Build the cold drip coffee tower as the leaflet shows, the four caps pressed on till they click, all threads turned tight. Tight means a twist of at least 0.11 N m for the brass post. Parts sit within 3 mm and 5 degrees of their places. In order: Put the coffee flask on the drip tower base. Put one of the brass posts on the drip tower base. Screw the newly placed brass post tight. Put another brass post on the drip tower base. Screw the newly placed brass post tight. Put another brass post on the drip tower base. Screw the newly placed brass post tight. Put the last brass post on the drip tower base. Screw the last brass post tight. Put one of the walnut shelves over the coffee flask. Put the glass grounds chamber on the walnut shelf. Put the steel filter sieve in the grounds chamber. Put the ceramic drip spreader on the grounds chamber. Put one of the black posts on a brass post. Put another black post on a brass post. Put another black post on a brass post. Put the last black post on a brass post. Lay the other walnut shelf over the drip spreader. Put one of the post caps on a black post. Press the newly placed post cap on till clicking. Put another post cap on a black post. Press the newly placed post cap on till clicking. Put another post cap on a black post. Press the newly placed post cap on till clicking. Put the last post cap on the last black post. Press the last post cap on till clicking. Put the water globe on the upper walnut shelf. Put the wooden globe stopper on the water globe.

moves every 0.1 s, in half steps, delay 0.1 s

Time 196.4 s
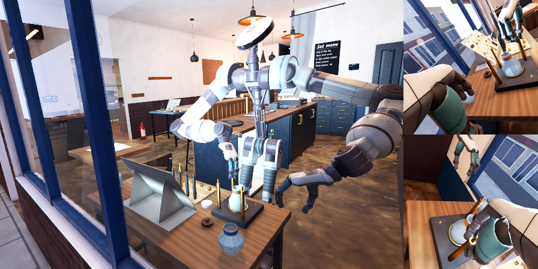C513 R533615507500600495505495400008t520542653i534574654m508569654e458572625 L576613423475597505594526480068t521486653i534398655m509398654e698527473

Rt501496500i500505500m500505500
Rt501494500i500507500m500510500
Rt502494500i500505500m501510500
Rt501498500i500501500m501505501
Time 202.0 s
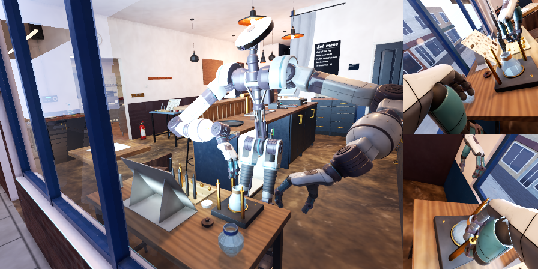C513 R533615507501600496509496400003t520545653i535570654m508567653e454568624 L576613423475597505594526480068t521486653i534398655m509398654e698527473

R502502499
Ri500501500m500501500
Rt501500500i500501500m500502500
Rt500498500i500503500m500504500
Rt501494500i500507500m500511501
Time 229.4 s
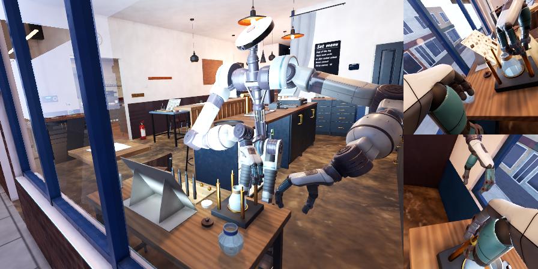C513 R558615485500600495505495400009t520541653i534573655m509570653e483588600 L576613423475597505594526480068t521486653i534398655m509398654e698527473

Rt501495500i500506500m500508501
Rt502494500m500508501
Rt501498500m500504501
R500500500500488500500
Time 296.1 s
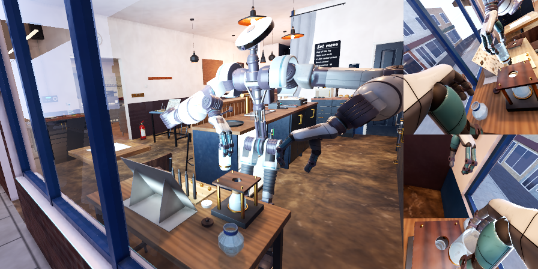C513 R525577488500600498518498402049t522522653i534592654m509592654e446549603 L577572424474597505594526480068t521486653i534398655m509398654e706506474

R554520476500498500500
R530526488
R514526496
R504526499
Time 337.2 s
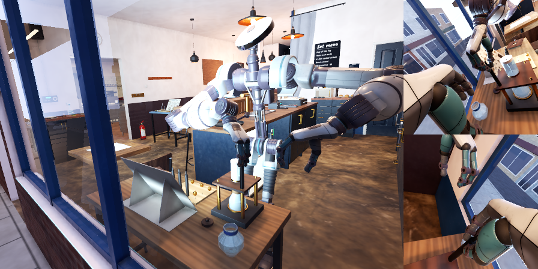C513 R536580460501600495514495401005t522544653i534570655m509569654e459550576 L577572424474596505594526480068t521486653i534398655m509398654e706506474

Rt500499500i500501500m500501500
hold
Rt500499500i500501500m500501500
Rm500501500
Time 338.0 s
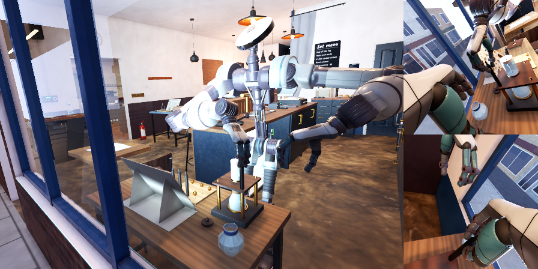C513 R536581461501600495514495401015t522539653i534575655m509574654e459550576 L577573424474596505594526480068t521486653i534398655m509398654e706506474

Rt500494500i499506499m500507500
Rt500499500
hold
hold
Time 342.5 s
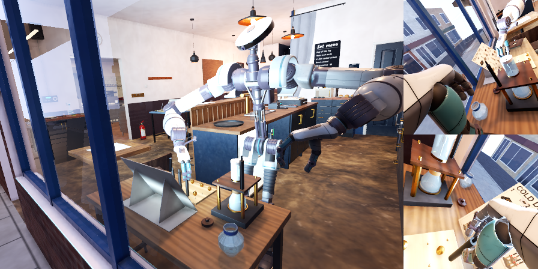C513 R471621526501600495514495401023t522538652i533582654m509581654e442543663 L577573424474596505594526480068t521486653i534398655m509398654e706506474

Rt500497501i500502501m500500501
Rt500502501i500499501m500497501
Ri500496500m500496500
Rt500504500i500495500m500495500
Rt500505500i500494500m500495500
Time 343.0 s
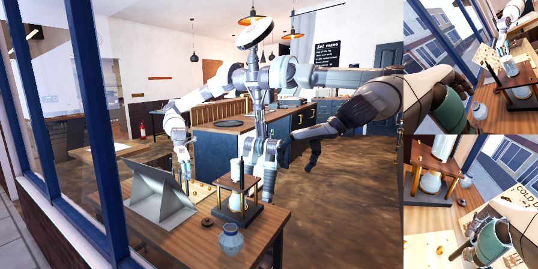C513 R471621526501600495514495401018t521539653i533579655m509576654e442543663 L577573424474596505594526480068t521486653i534398655m509398654e706506474

Rt500505500i500495500m500495500
Rt500504500i500494500m500495500
Rt500505500i500494500m500495500
Rt500503499i500499499m500499499
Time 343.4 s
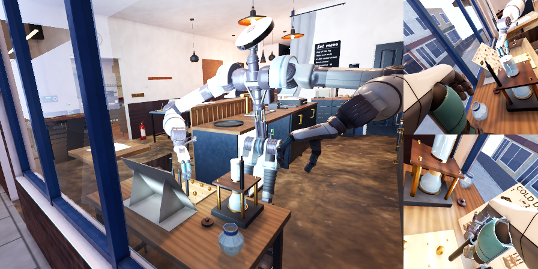C513 R471621526501600495514495401010t521542654i533574655m509572655e442543663 L577573424474596505594526480068t521486653i534398655m509398654e706506474

Rt501510497i499497498m500497498
Rt502517494i499494497m499494496
Rt502517494i499492497m499492496
Ri499491497
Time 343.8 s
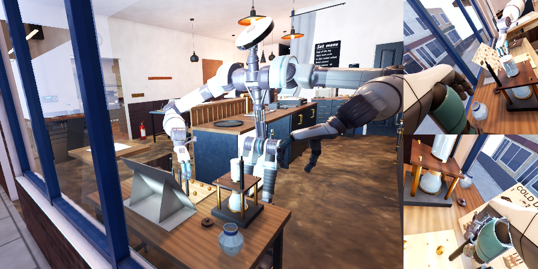C513 R471621526501600495514495401006t521545653i534574654m509570654e442543663 L577573424474596505594526480068t521486653i534398655m509398654e706506474

Ri498490497
Rm500494498
hold
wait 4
R500484500
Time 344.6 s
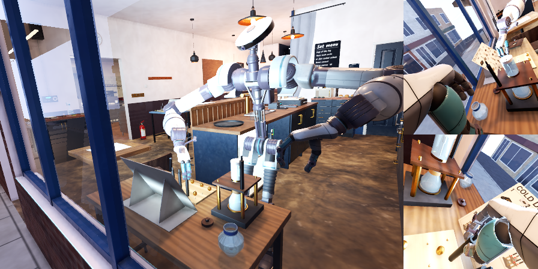C513 R471621526501600495514495401005t522546653i534573655m509569654e442543663 L577572424474596505594526480068t521486653i534398655m509398654e706506474

R502470499
R509458490
R523452477
R538440459
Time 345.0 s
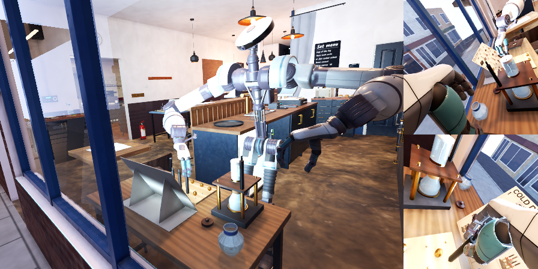C513 R472616525501600495514495401005t522546653i534573655m509569654e442541663 L577572424474596505594526480068t521486653i534398655m509398654e706506474

R548434445
R556432439
R558430439e492508423
R558430439e494504417
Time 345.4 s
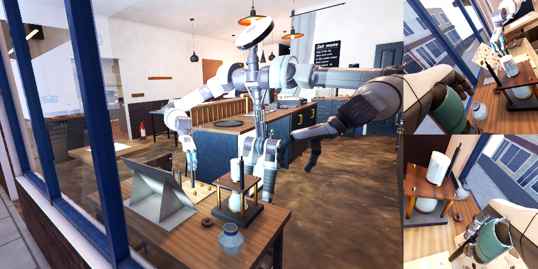C513 R484600513501600495514495401005t522546653i534573655m509569654e440544647 L577573424474597505594526480068t521486653i534398655m509398654e706506474

R556430441e497506414
R558432441e500506411
R558430439e503500407
R556428439e506494404
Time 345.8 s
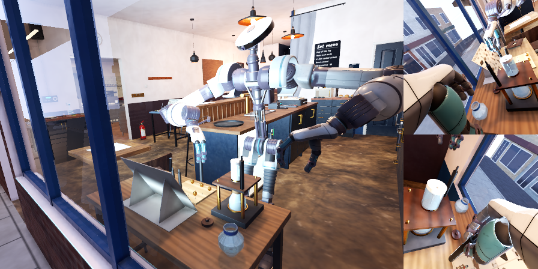C513 R494587502501600495514495401005t522546653i534573655m509569654e440545633 L577573424474597505594526480068t521486653i534398655m509398654e706506474

R558432441e508492403
R555440443e512492406
R550448447e513490416
R533478463
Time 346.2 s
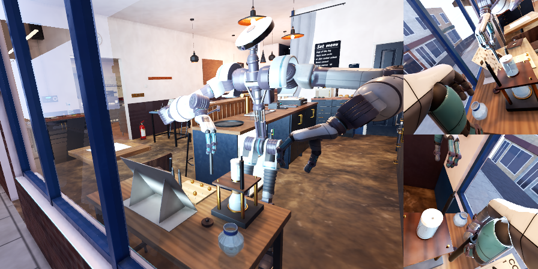C513 R507573488500600496514496401005t522546653i534573655m509569654e441544611 L577573424474597505594526480068t521486653i534398655m509398654e706506474

R517510482
R505526495
R500524500
R499516502498500499500i498489496m500496498
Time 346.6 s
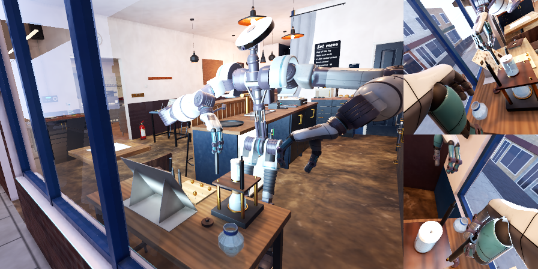C513 R512572483500600496514496401005t522546653i534573655m509569654e443545604 L577573424474596505594526480068t521486653i534398655m509398654e706506474

hold
hold
hold
R501506496
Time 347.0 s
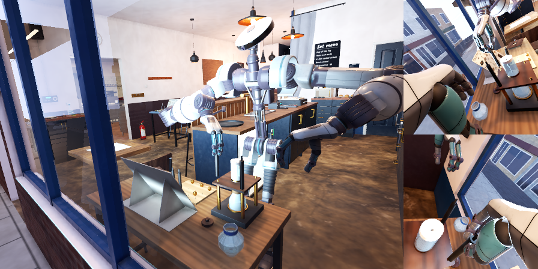C513 R511574483501600495514495401005t522546653i534573654m509569654e444546605 L577572424474596505594526480068t521486653i534398655m509398654e706506474

R502512492
R504512493
R503510497
R501510498
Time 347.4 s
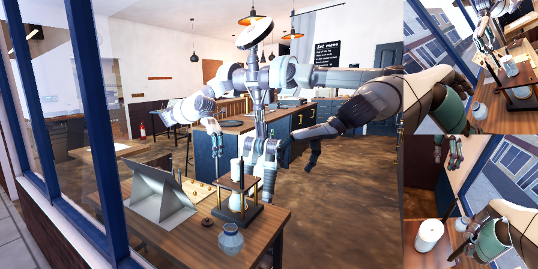C513 R512576482501600495514495401005t522546653i534573654m509569654e445547604 L577573424474596505594526480068t521486653i534398655m509398654e706506474

R500510500
R500508500
R500510500
R500510500
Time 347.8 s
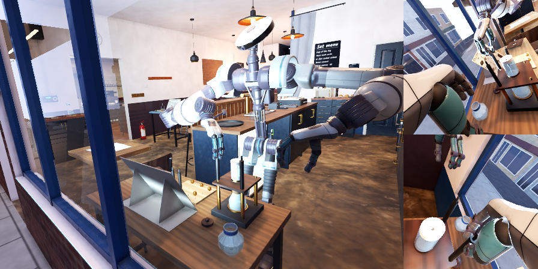C513 R512578482501600495514495401005t522546653i534573654m509569654e445548605 L577572424474596505594526480068t521486653i534398655m509398654e706506474

R500508500
R500504500
R500502500
hold
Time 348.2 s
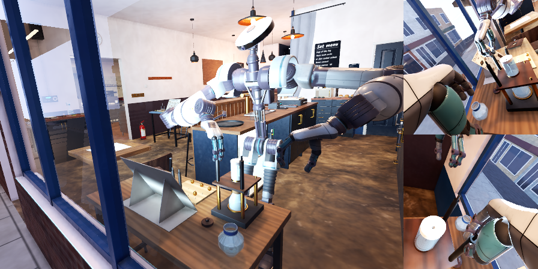C513 R512580482501600495514495401005t522546653i534573654m509569654e445549605 L577573424474596505594526480068t521486653i534398655m509398654e706506474

hold
R500504500
R500508500t501511497i498492497m500497499
R500508500t500504499i499497499m500499500
Rt500499500i500501500m500501500
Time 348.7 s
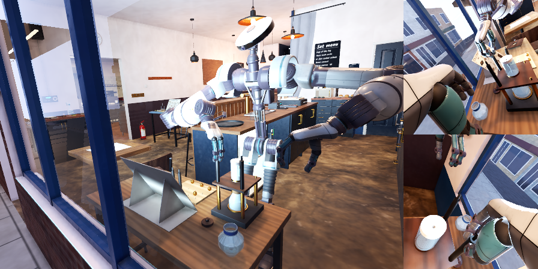C513 R512581482501600495514495401005t522546653i534573654m509569654e446549605 L577573424474596505594526480068t521486653i534398655m509398654e706506474

hold
Rt500499500i500501500m500501500
Ri500501500m500502500
Rt500498500i500503500m500504500
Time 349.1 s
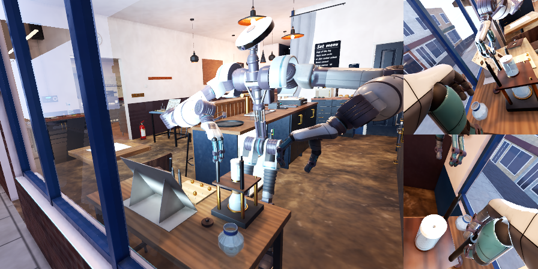C513 R512582482501600495514495401009t521543653i535575655m509571654e446549605 L577573424474596505594526480068t521486653i534398655m509398654e706506474

Rt500493500i500507500m500510500
Rt500489500i499510500m500512501
Rt500489500i499509500m500511501
Ri499505500
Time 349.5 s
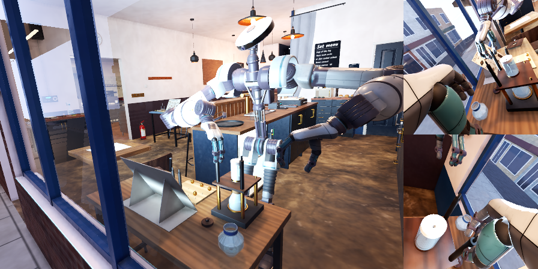C513 R512582482501600495514495401027t521535653i534584655m509582654e446549605 L577572424474596505594526480068t521486653i534398655m509398654e706506474

Ri500501500
hold
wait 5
R500494500
R500474500
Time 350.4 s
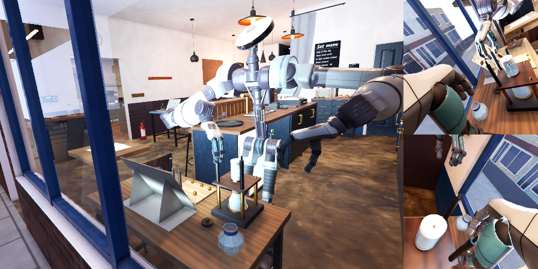C513 R512582482501600495514495401035t521530653i534586655m509586655e446549605 L577573424474596505594526480068t521486653i534398655m509398654e706506474

R498450501
R492430508e481460493
R482424520e476454506
R462440539e473462538
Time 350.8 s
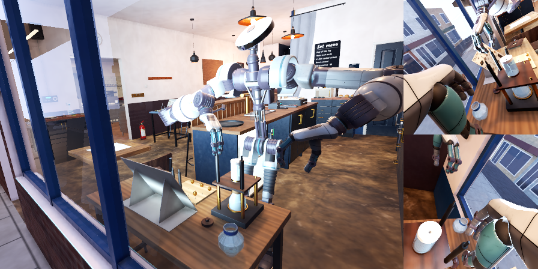C513 R511570483500600495514495401035t521530653i534586655m509586655e443545604 L577573424474596505594526480068t521486653i534398655m509398654e706506474

R442468559e472472571
R433492571e472480594
R430508574e477482604
R430522572
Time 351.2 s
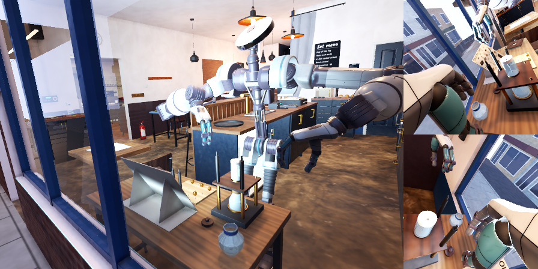C513 R498564496500600494514494401035t521530653i534586655m509586655e438538618 L577573424474596505594526480068t521486653i534398655m509398654e706506474

R434528567
R436540565
R437548563
R442556561
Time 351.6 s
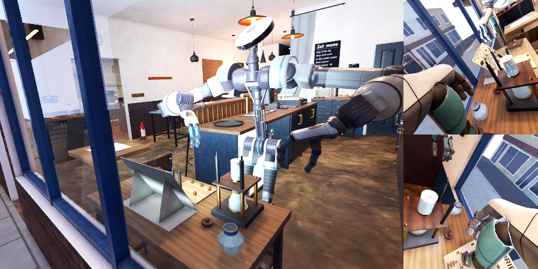C513 R482572513501600495514495401035t521530653i534586655m509586655e436535647 L577573424474596505594527480068t521486653i534398655m509398654e706506474

R445562555
R448566554
R448568554e510482569
R448568552
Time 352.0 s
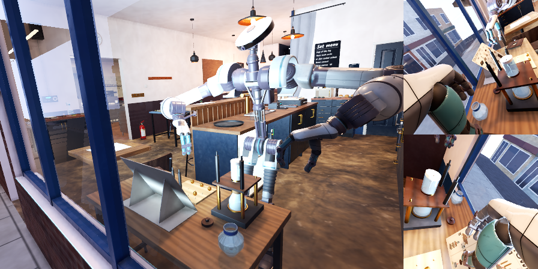C513 R472585523501600495514495401035t521530653i534586655m509586655e438533660 L577572424474596505594526480068t521486653i534398655m509398654e706506474

R449568550
R457570544
R468570535
R482558520
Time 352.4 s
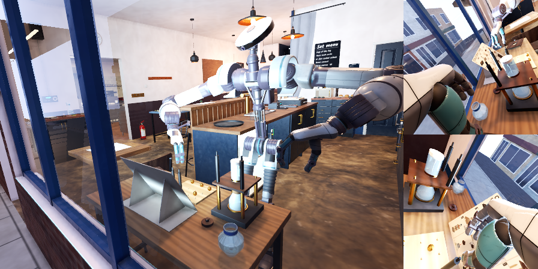C513 R462600534501600495514495401035t521530653i534586655m509586655e440530673 L577572424474596505594526480068t521486653i534398655m509398654e706506474

R495542505
R499522498
R500508500
hold
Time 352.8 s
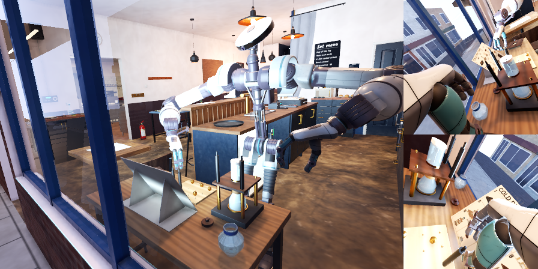C513 R461607535501600495514495401035t521530653i534586655m509586655e442533674 L577573424474596505594526480068t521486653i534398655m509398654e706506474

hold
R502520501
R502538501t500502500i500498500m500498500
R500548500t500504500i500495500m500495500
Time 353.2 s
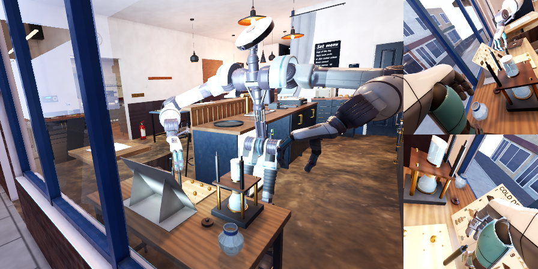C513 R461612536501600495514495401034t521531653i534586655m509586655e442534674 L577573424474596505594526480068t521486653i534398655m509398654e706506474

R498544499i500498499m500498499
R500540500t500500501i500499500m500499500
R500534500t500499500m500499500
R500518500t501506499i499496500m500496499
